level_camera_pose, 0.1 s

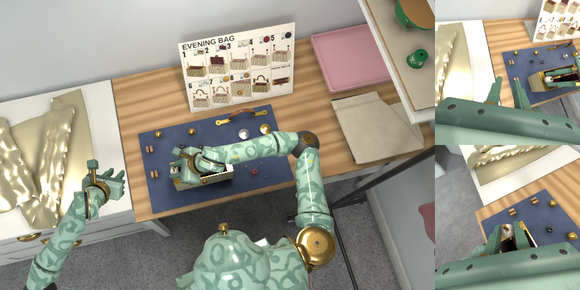R -144 1227 315, -64 77 3, 4 -1 100, 26. L -314 1138 284, 13 78 61, 98 -1 -20, 24. Base. Camera 1386, 0 95 31, 100 0 0
R464807329436577503504499600026 L422785321513578561598499480024 B500500500

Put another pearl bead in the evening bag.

R464810329436577503504499600000
